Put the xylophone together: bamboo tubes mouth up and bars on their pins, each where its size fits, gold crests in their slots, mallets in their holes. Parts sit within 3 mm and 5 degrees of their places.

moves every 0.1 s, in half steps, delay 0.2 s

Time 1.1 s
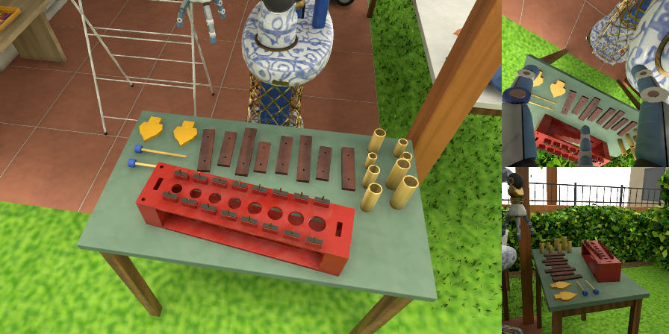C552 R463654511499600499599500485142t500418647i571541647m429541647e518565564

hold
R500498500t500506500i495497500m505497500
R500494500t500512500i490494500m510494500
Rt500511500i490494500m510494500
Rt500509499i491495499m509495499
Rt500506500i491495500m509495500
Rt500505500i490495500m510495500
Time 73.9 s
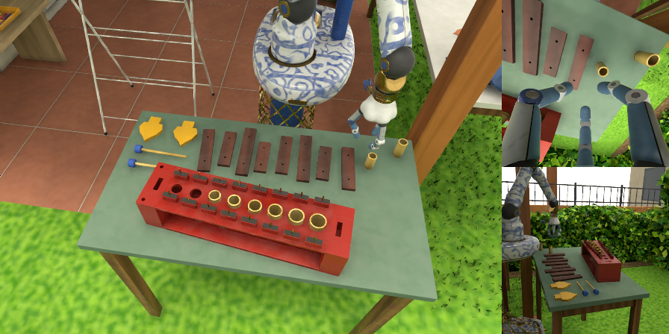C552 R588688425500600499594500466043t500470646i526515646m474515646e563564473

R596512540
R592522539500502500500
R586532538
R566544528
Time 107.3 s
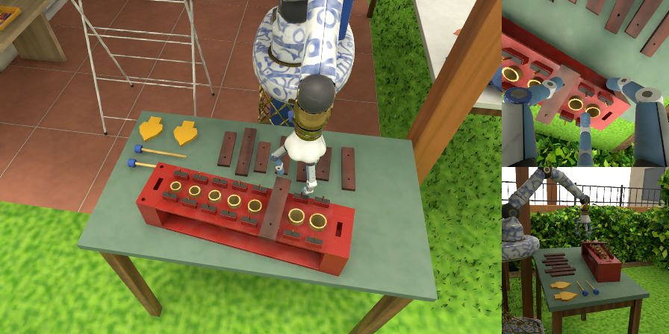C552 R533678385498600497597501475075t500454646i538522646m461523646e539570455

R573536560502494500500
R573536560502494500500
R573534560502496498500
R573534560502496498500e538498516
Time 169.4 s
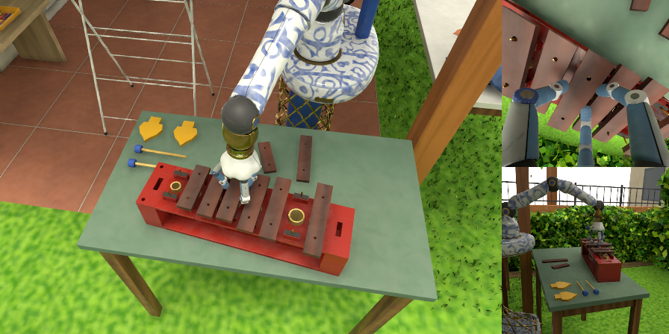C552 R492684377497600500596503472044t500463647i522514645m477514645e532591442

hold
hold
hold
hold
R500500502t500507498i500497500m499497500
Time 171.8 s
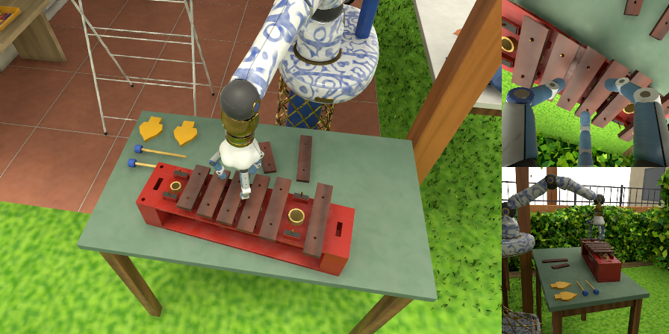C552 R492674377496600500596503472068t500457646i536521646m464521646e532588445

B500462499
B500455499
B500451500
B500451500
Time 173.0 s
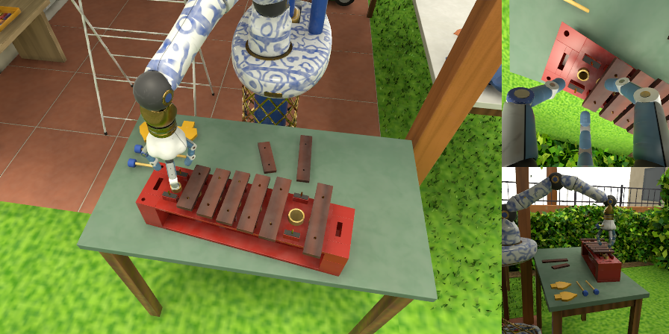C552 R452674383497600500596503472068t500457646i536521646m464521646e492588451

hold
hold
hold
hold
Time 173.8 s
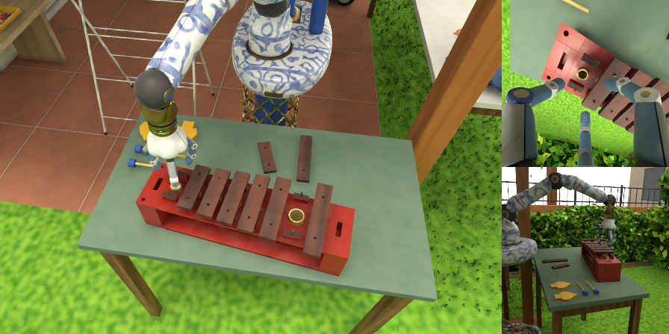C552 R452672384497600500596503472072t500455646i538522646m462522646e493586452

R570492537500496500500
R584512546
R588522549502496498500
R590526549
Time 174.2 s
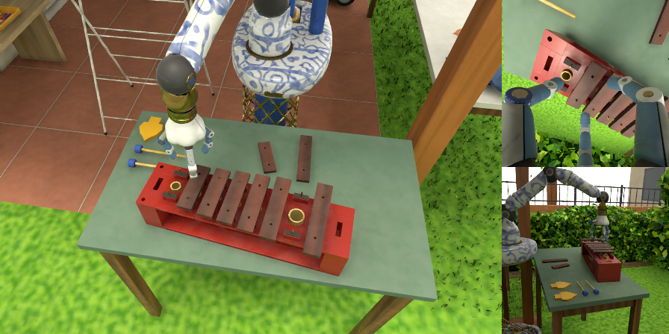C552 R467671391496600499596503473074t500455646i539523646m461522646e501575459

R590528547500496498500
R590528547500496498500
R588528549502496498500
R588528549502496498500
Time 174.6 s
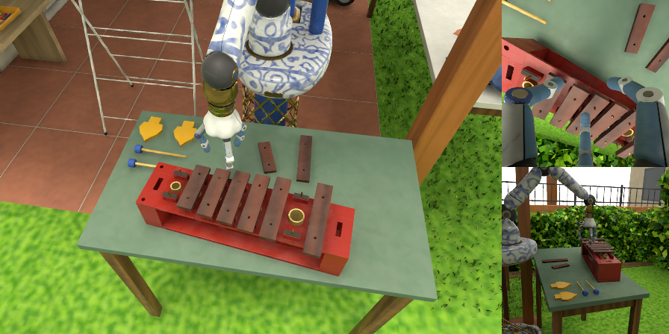C552 R487677402497600499597502476074t500455646i539523646m461522646e510568466

R588528547500496498500
R588528547500496498500e539488518
R588528549502496498500
R588528549502496498500
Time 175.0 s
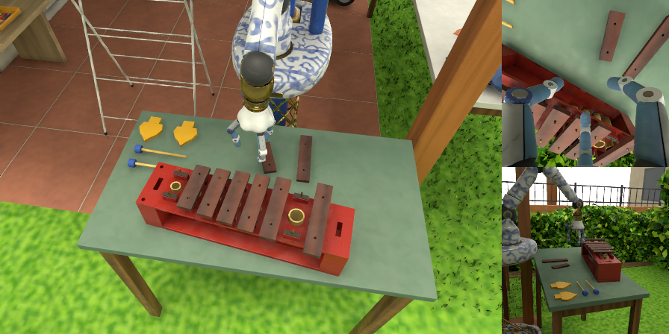C552 R506684412498600499598502479074t500455646i539523646m461522646e518564471

R586530548500496498500
R586532546500496498500
R586538546
R581546543500498498500
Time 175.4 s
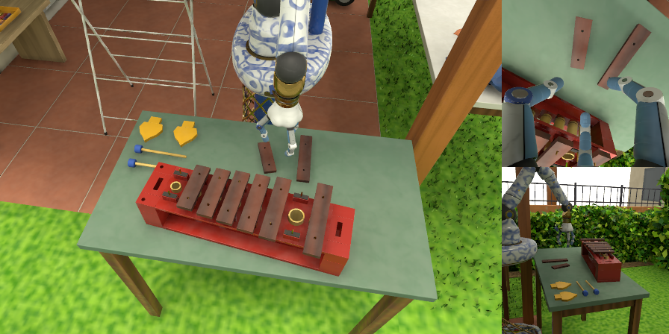C552 R526691423499600499598501482074t500455646i539523646m461522646e526564473

R572560539500496498500
R561570533
R540572523
R524568513498498498500
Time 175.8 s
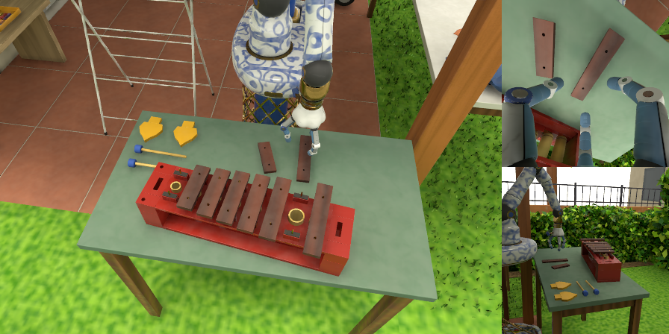C552 R542704431499600499599501484074t500455646i539522646m461522646e535569469

R509550504
R504530503
R500514502
hold
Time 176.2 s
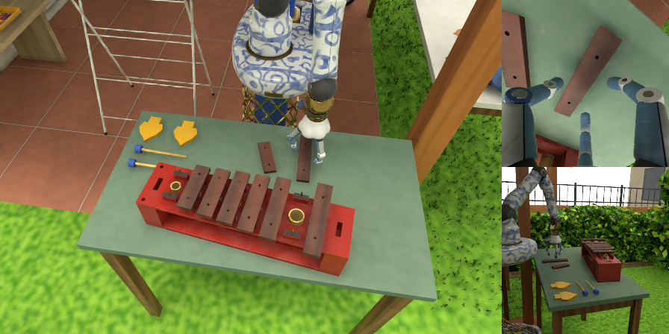C552 R545715433500600499599500485074t500455646i539523646m461522646e539576461

hold
hold
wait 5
R500506498t500505500i496498500m504498500
R500514498
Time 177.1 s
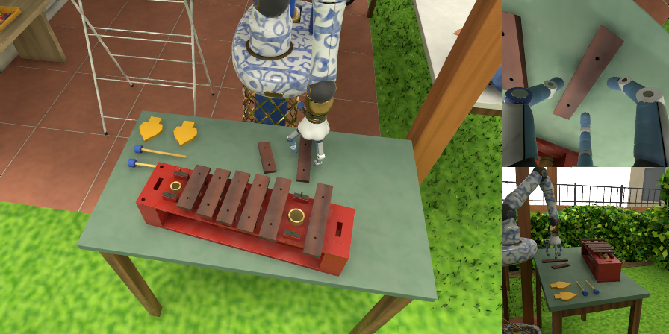C552 R545716433500600499599499485074t500455646i539523646m461522646e539577461

R500524500t500505500m504498500
R500530500t500502500i497499500
R498526500t500505499i493496499m507496499
R498518500500500500500t500501500i499499500m501499500
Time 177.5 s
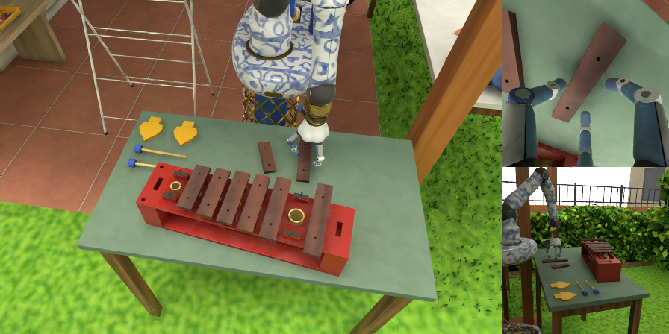C552 R545720433500600499599500485066t500460646i536521646m465520646e539580457

hold
Rt500498501i502501501
R500500500m498502501
Rm498502501
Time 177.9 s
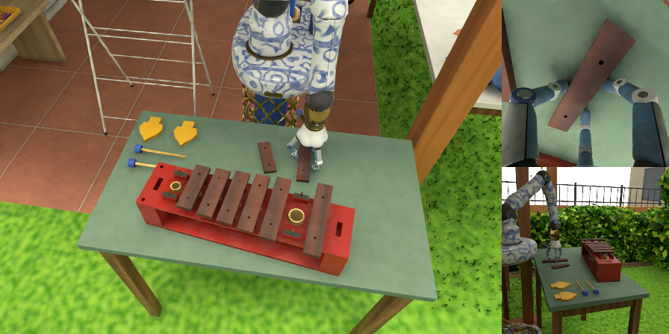C552 R545723433500600499599500485062t500461647i534519646m467519646e539582456

Rt500503500i498499500m502499500
Rt500505500i496498500m504498500
Rt500505500
Rt500505500i496498500m504498500
Rt500501500i496498500m504497500
Ri501500500m504497500
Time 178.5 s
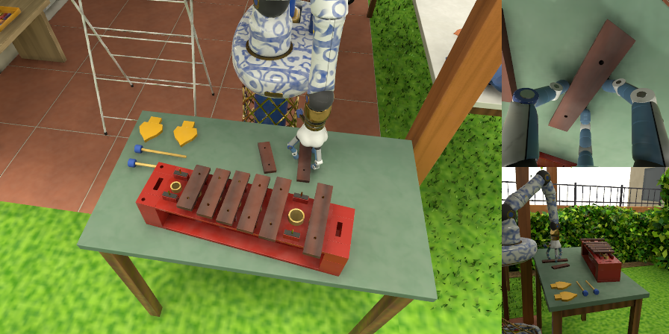C552 R545723433500600499599500485056t500464647i531518646m469518647e540582456

Rm504497500
Rt500505499i496497499m503497499
Rt500509497i490494497m508495497
Rt500513496i486492495m512492495
Ri490493497
Rt500512497i494493498m507492497
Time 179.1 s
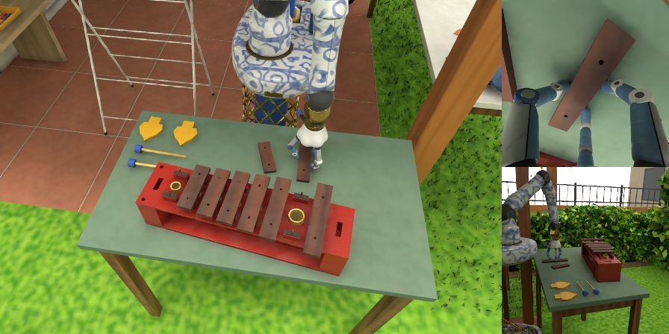C552 R545723433500600499599500485049t500465647i526517646m474517646e540582456

Ri499492499m503492499
Rm501492499
hold
Ri500491499m501491499
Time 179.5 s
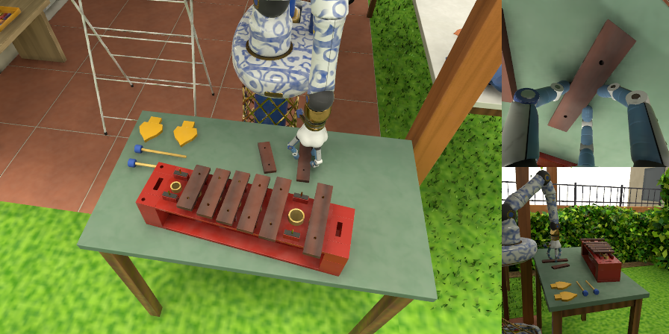C552 R545723433500600499599500485043t500465646i522516645m479516645e540582456

R500490500
R500476500
R498454498m500491498
R497436493
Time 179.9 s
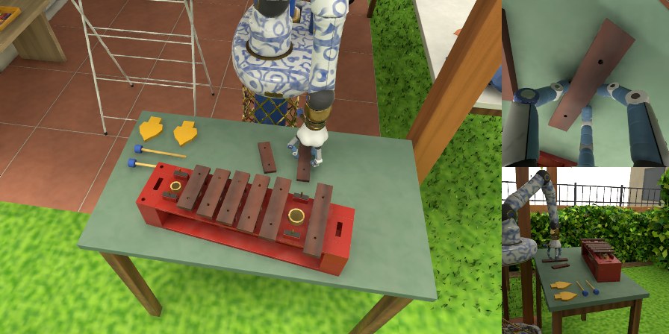C552 R545721433500600499599500485043t500464647i522515645m479515645e539580458

R497420485502502500500i501492499m499490499e493450552
R493410474502504500500
R492408460500504500500
R489412447i494495497m506495497
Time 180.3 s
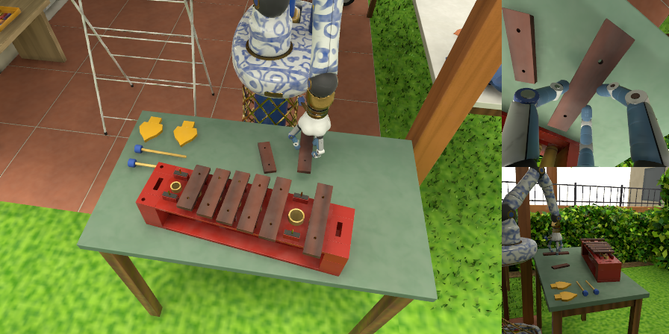C552 R544704430500600499599500483043t500464647i522515645m478515645e536570468

R487422436502504500500
R485432425
R481440416500504502500
R479446412500504502500i498493499m502493498
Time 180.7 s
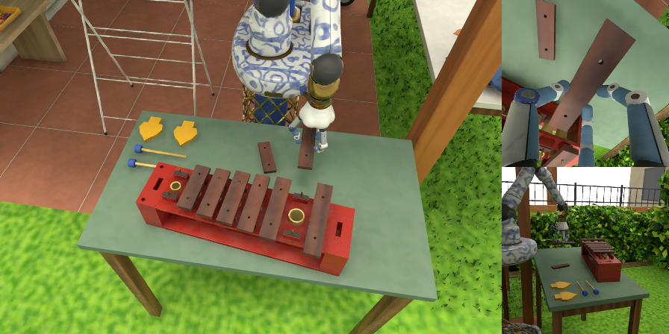C552 R541686416500600500598499481041t500465647i520516644m481516644e532565473

R480454408500504500500
R480460408500504500500e500530461
R480462408498504500500
R481462406498504500500
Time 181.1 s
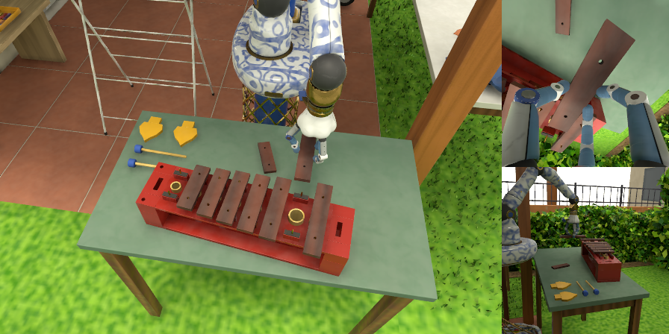C552 R537675396500600500597500478041t500465647i520516644m481516644e531570465

R479468404498504500500
R479478404498504500500
R479500406498504500500i498492498m502492498
R481526414498504500500
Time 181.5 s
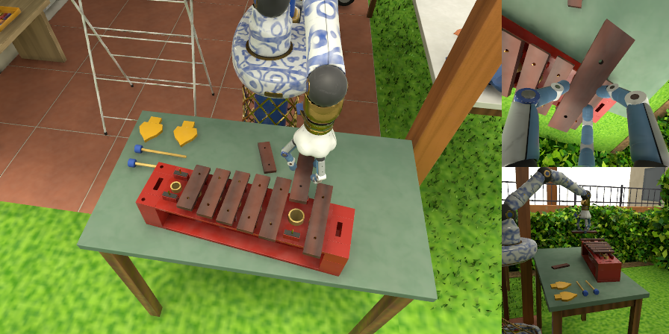C552 R532668375500600500597500475041t500465647i520516644m481516644e529582453

R486548438
R492558468498502500500
R497548487
R499532496m501491498
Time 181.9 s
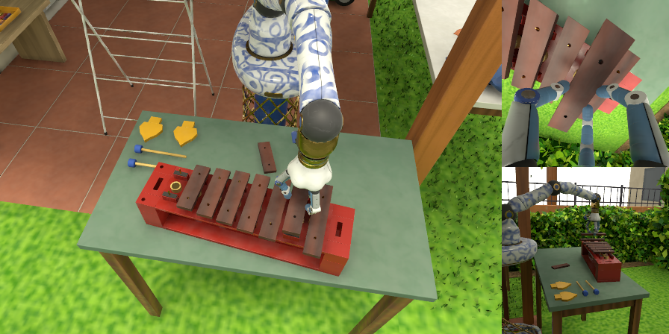C552 R529677362500600500596500473041t500465647i520516644m481516644e526599441

hold
R500504500
hold
hold
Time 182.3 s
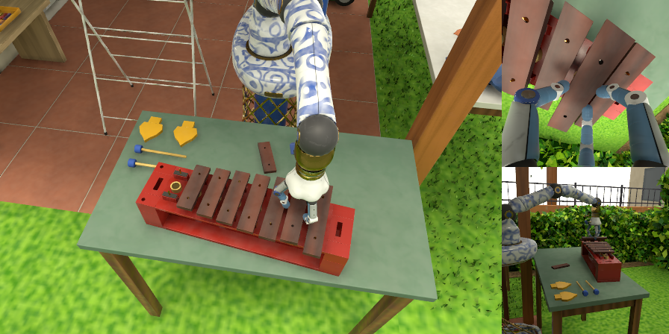C552 R529681361500600500596500473041t500465647i520516644m480515644e526601441

hold
R502502500502500502500
R504508501503500505500
R502512500
R500512500
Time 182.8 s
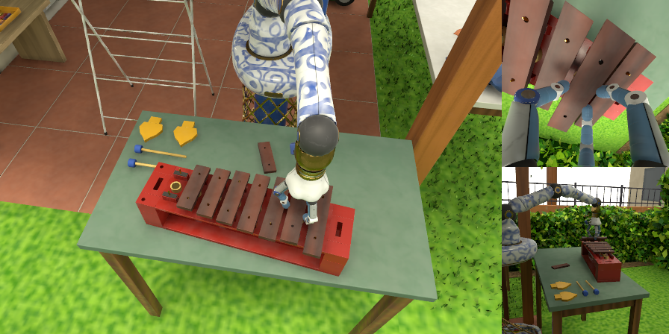C552 R529682361499600501596502473041t500465647i520516644m480515644e527603440

R500510500
R500506500
R500506500i499492498m500492499
R500508500
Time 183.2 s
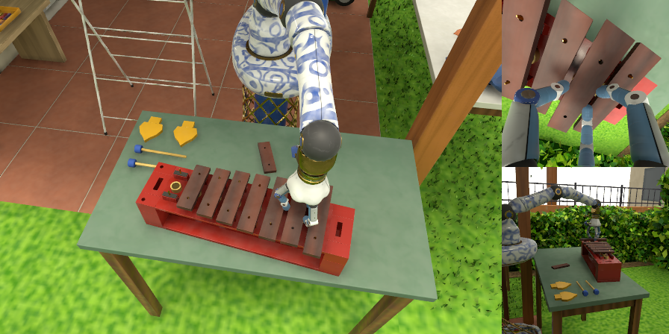C552 R530684361498600501596503473041t500465647i520516644m480515644e527604440

hold
hold
R500498502
hold
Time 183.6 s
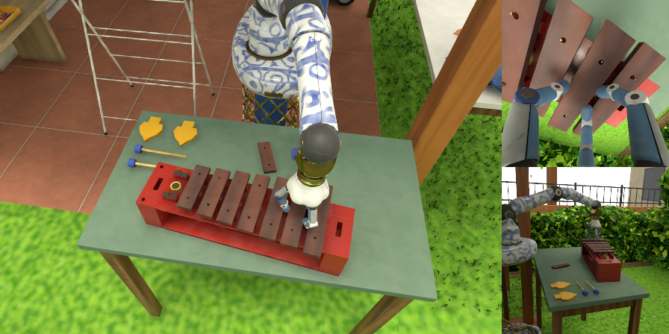C552 R530686361498600501596503473041t500464647i520515644m480515644e527605439

hold
hold
R500500500t500507498i500496499m500496499
R500502500t500499500i499500500m501500500
R500500500i501500500m499500500
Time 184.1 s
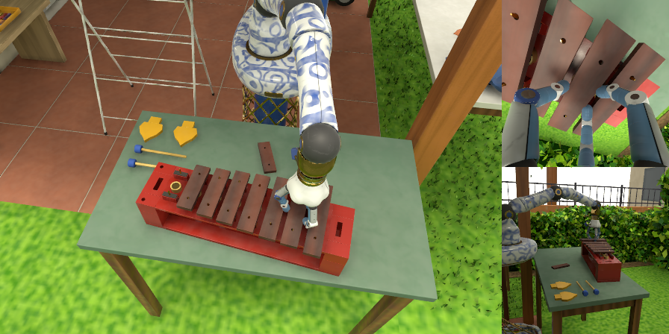C552 R530686361498600501596502473042t500464647i520515644m480515644e527604440

Rt500499500i502501500m498501500
R500496500t500499500i503501500m497501500
R500492500t500498500i503501500m497501500
R500486500t500492499i512505501m488505501
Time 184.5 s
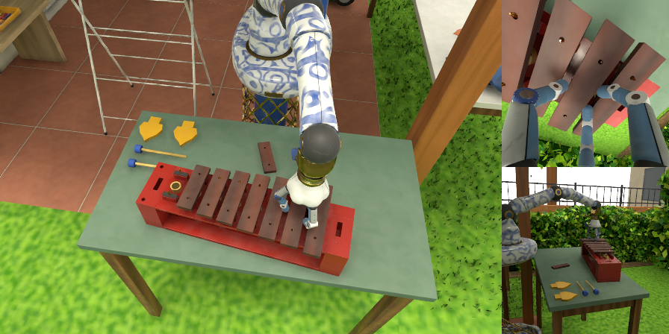C552 R530686361498600501596502473045t500462647i521517644m478517645e527604440

R500474502t500491500i515506502m485506502
R498454510500496500500t500494500i514505502m486505502
R495440524500494500500t500498500i509503501
R489448555500492500500m496501500e505416546
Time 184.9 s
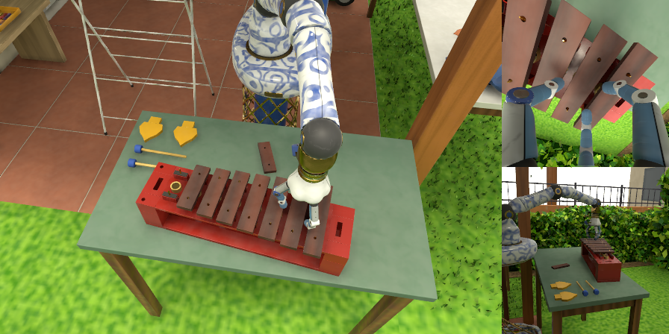C552 R529680362498600501596502474070t500454647i535522646m465522646e527601441

R483468584500488500500e505398564
R479492600500486500500
R479516604502486500500m499500500
R479528602502486498500
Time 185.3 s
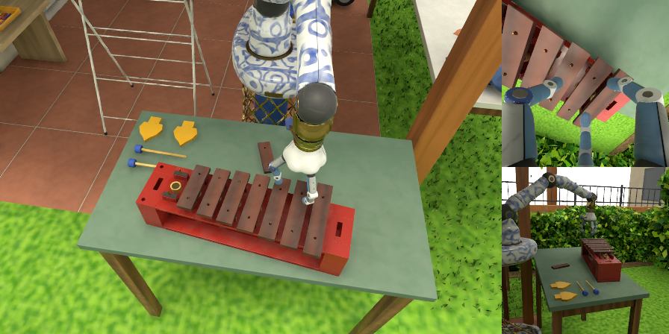C552 R526673378498600499598502482075t500454647i539523646m461523646e527580454

R479530600502484498500
R479532602502484500500
R479534602502486500500
R479538600502486500500
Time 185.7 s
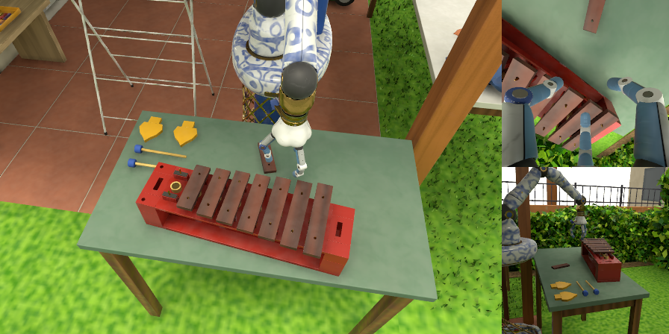C552 R521680400499600499600501493075t500454647i539523646m461523647e524568466

R479542594502486500500
R480552588500486498500
R483564582500486498500
R486576569502488500500
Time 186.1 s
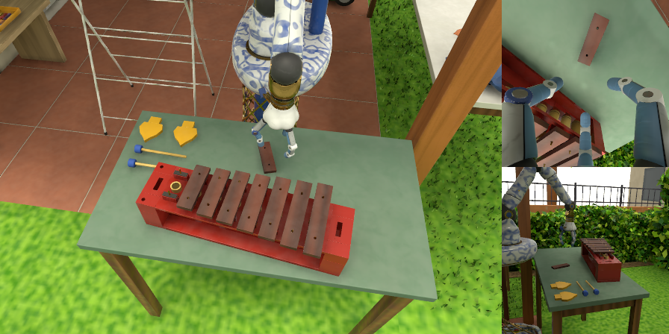C552 R517690421500600499600501504075t500454647i539523646m461523647e520563472

R489584555502488500500
R493582535500490500500
R496572520500494500500
R498552510500496500500
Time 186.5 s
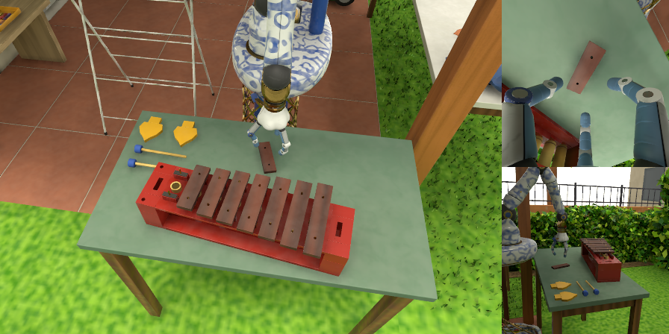C552 R514708433500600499599501513075t500454647i539523646m461523647e517569464

R499532504
R500514502
hold
hold
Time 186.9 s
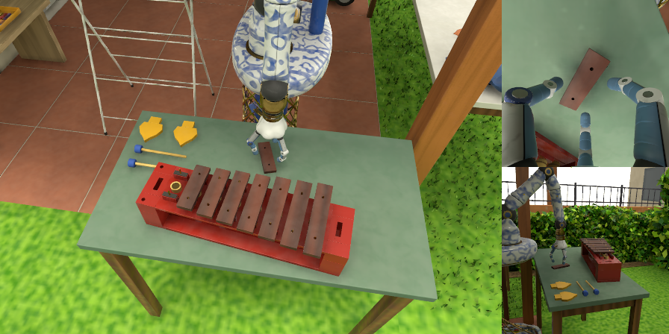C552 R514716435500600499599501515075t500454647i539523646m461523647e516575458

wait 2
R502506500t500505500i496497500m504498500
R502514500
R500524500t500505500m504497500
R500528500i497498500m503498500
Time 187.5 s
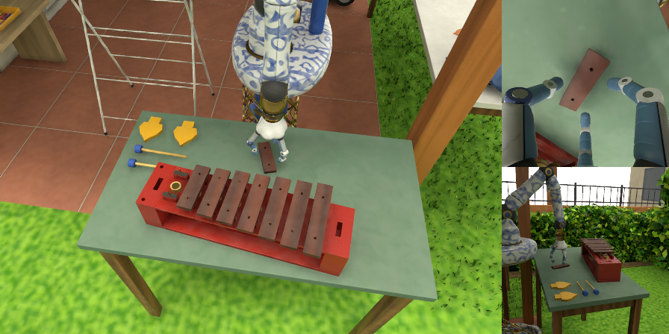C552 R514717435500600499599501515071t500456647i537522646m462522647e516576456

R500524500t500506499i493496499m508495499
R500518500t500502500i499499500m502499500
Rm499501500
hold
